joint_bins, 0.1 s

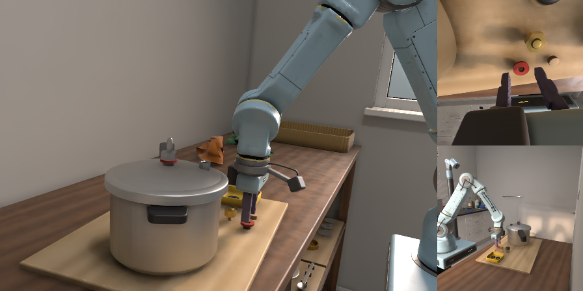R joints -26 27 -3 121 -7 37 5, 451 169 48, 1 0 -100, 11 -99 0, 38. Torso joints 487. Camera 220 852 335, 40 -89 -21, -90 -42 8

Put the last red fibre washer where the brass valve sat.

128 130 128 129 129 124 129 134 128
